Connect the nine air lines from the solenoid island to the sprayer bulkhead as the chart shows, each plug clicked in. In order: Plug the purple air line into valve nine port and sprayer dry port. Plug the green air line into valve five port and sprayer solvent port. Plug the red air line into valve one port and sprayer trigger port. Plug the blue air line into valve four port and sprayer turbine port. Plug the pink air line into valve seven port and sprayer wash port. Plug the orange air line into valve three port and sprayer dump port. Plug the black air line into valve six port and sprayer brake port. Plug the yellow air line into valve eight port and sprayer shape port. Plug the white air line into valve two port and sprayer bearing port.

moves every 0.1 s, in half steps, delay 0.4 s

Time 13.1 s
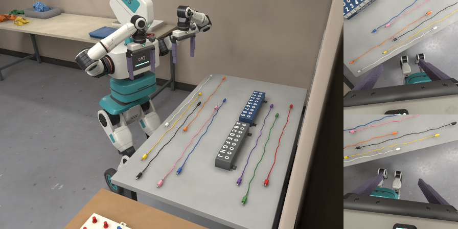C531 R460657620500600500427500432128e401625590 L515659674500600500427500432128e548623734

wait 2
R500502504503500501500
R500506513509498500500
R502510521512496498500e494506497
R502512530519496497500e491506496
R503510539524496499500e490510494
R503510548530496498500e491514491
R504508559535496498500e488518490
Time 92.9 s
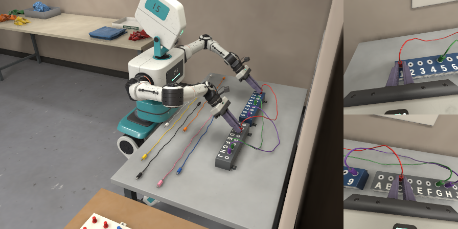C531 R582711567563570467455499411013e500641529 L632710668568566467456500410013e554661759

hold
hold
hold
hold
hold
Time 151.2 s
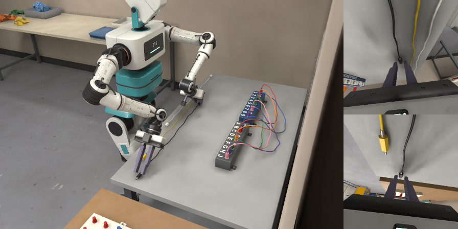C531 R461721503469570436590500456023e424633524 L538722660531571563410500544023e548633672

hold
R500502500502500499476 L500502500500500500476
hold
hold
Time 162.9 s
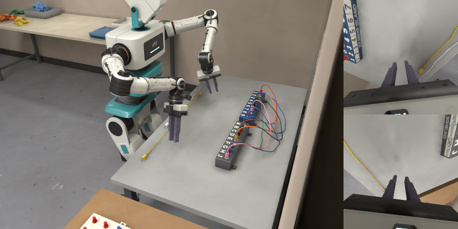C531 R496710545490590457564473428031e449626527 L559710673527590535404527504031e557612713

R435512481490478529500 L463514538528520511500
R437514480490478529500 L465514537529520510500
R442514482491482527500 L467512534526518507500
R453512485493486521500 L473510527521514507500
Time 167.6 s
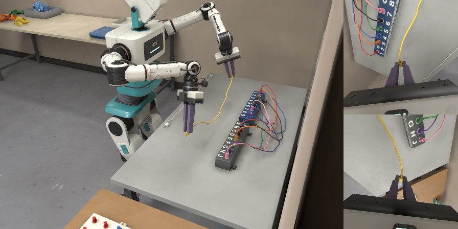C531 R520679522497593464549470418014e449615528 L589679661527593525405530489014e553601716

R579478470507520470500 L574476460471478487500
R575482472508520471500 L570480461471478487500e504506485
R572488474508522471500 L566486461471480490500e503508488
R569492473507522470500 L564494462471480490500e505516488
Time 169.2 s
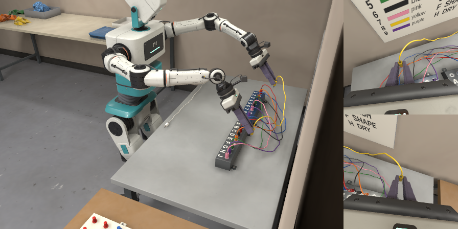C531 R582677517557577471465490407014e469624536 L632677618557577473448509415014e557614701

R431516567504504494500 L405514515e502486530
R418516551 L410514535498498501500e501486535
R443544528 L443542528e504510522
R476574510 L479572512e506536495
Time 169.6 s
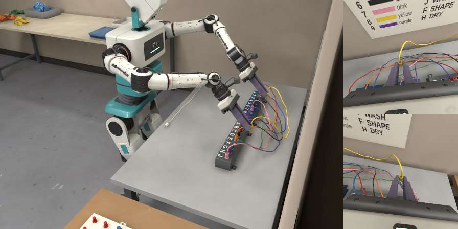C531 R580685536563571469457499410014e467627534 L615685607563571469455501411014e556614698

R501576497 L503578501e505542488
R508558494500500500500 L510560497e503532488
R505534496 L506536499
R502520499 L504518498
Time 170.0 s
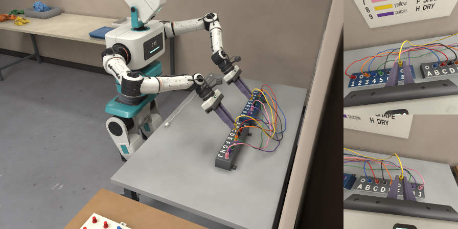C531 R568694544563571469456500410014e460631531 L602694612563571469456500410014e557616702

R502510499 L502510499
R502506499 L500506500
L500502500
hold
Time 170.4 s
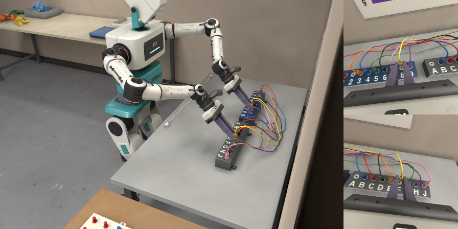C531 R570704543563571469456500410014e462635532 L604703612563571469456500410014e558622700

hold
R500506500 L500506500499500498500
R500512500 L500512500
R500512500 L500512500
R500510500 L500508500
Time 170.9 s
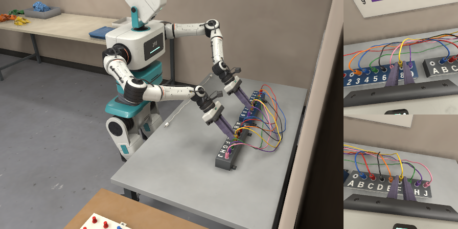C531 R570704543563571469456500410014e462636532 L604704612563571469456500410014e558622700

R500508500 L500508500
R500508500 L500508500
R500510500 L500508500
R500510500 L500510500
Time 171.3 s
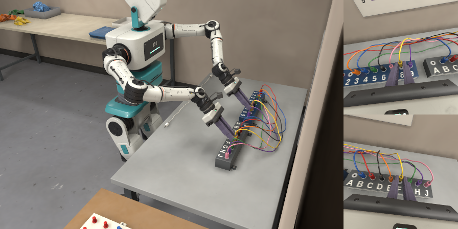C531 R570706543563571469456500410014e462637533 L604706612564570468456500410014e558624700

R502514499 L502514499
R502518499 L502518499
R502522499 L502522499
R502524499 L502524499
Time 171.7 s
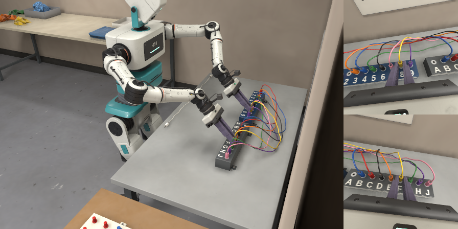C531 R570708543564571469456500410014e462638533 L604708612564570468456500410014e558625699

R502530499 L502528499
R501532497 L502532499
R501528497 L502526499
hold
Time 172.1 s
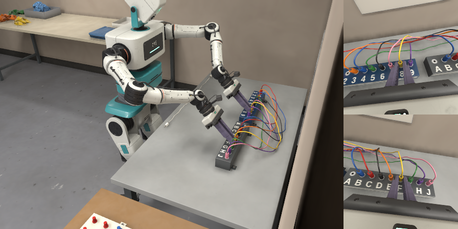C531 R570709543564570468456500410014e462640533 L604709612565569468456500410014e558627699

R502522499 L502520499
R502514499 L502514499
R502506499 L502506499e499490498
R502500499 L502500499
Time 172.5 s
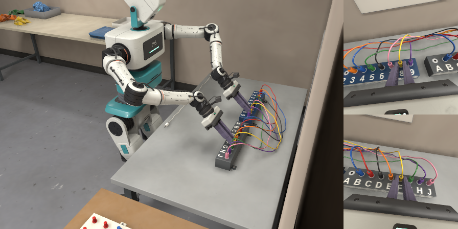C531 R570710543565569468456500410014e462641533 L604710612565569468456500410014e558628699

L502498499
hold
hold
hold
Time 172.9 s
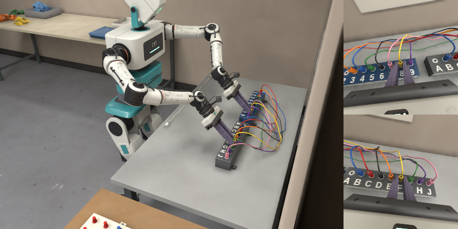C531 R570710543564571469456500410014e462640533 L604710612564570468456500410014e558626699

R502498499500500500515 L502498499499500498515
R502498499500500500508 L500498500499500498508
hold
R500500500
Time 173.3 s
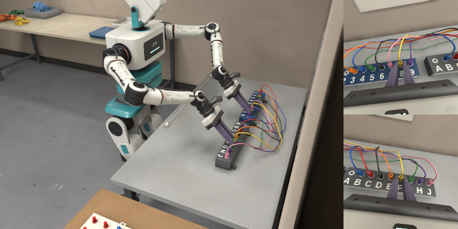C531 R570710543563571469456500410014e462640533 L604710612563571469456500410014e558626699

L500502500
L500502500
hold
hold
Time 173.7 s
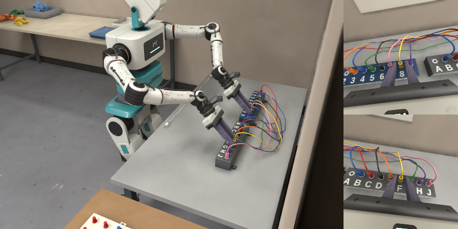C531 R570710543563571469456500410022e462640533 L604710612564570468456500410029e558626699

R491492504 L491492504
R477474511 L477474511
R463460516497496504500e474470484 L466462521504504500500
R452460517494488510500e472460483 L460460533512512501500
R453466514490480516500 L463466538519520502500
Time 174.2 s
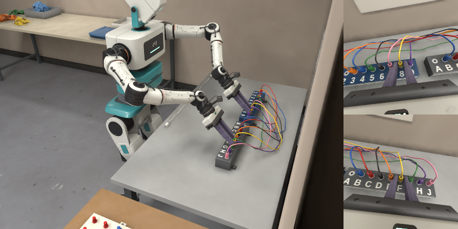C531 R569710543563571469456500410022e462639533 L603709612564570468456500410022e558626699

R458474509487476520500 L472474538525524501500e494450529
R461480508486474520500 L477482536527526500500e493452521
R465486506486474520500 L479486535525526501500e492458524
R467488505484474521503 L482486536525526501503
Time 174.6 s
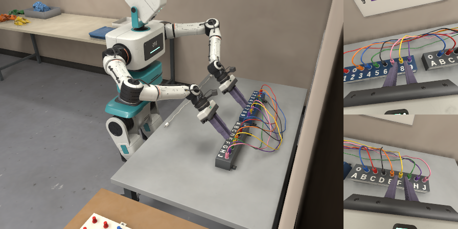C531 R561702546562573471462495408022e456632529 L596702617562572468450505414022e558618707

R469488504484474521500 L484486535525526501500e493480528
R469488504486474522505 L484488535525526501505e495492527
R470488502486474522500 L485490532527526500500e494486521
R470488502486474520500 L485488532527526500500e492476515
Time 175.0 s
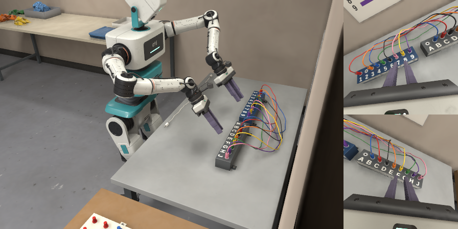C531 R552697548555579474486478404022e452626528 L590697627555579471432522430022e556608712

R470490502486474520500 L485490534525526501500
R470488502486474520500 L487490533525526501500e494486519
R470488503486474520500 L485490534527526500500e497498517
R470490502486474520503 L485488534527526500503e496496515
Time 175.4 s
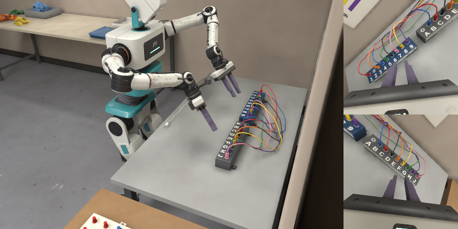C531 R545694549547585475510467406027e450621528 L586694634549584477419533451027e554605717

R470490502486474520500 L488490535525526501500e493488512
R471488501486474520504 L488490535525526501504
R471488501486474520500 L486488536527526500500
R469490500486474520500 L486488536527526500504
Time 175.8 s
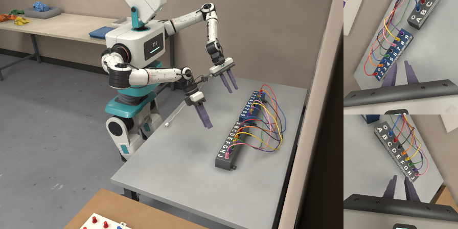C531 R538692549539588474535460415027e449617528 L583692642545588484412540476027e553603722

R470490499484474521500 L488490535525526501500
R470490499484474521500 L488490535525526501500
R471488501486474520500 L488490535525524501500e497498508
R470488499486474520503 L488488535525524501500e500504509
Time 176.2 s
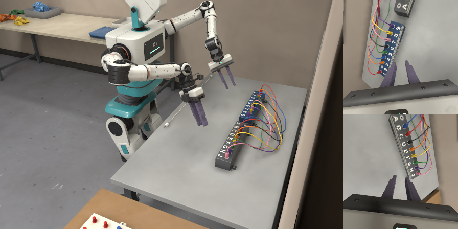C531 R531689549531591471557458430031e449613528 L580689650542590493409542503033e551599724

R472488498486474520500 L488488535525526501500e497498508
R471488501486474520504 L490488534527526500503
R471488501486474520500 L490488534526526498500
R472488498486474520500 L490488534524526499504
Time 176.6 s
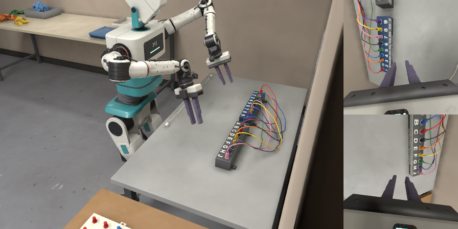C531 R524687549523591466577462449031e449610529 L578687657541591502412539529033e550598726

R472488498486476520500 L488488535525526501500
R470488499485476519500 L490488534525526501505
R470488499486474520500 L490488534525526501500
R472488498486474520503e504480509 L490488534527526500500
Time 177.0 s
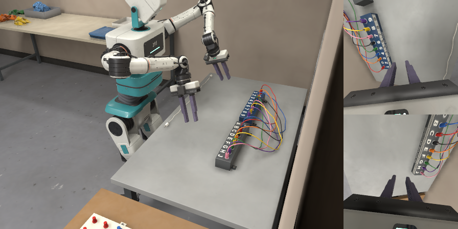C531 R519684549517590460589469467035e450607530 L575684664542590510420532550033e549596728

R474486497486474520500 L490488534527526500500e497496504
R475486499486474520504 L489486532525524501500e496496506
R475488499486476518500 L490488529522522500500e494490505
R479492499489482514500 L494490523518518500500
